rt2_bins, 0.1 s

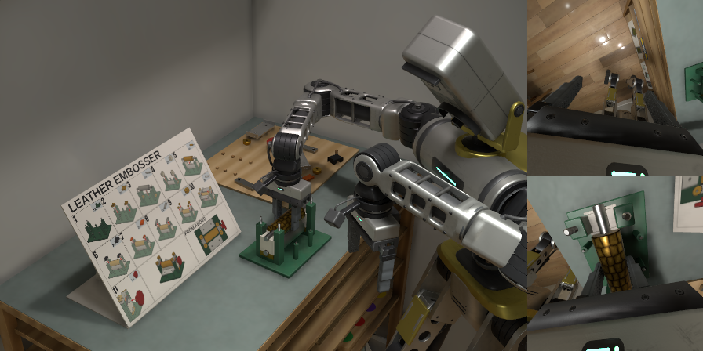R 368 -257 82, -1 0 -100, 58 -81 0, 40. L 369 164 263, 0 0 -100, 0 -100 0, 110. Base. Camera 862 1045 1045, -27 -81 -51, -95 32 -1

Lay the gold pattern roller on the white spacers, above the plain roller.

0 128 128 128 128 128 128 140 128 128 128 128 128 128 0 128 128 128
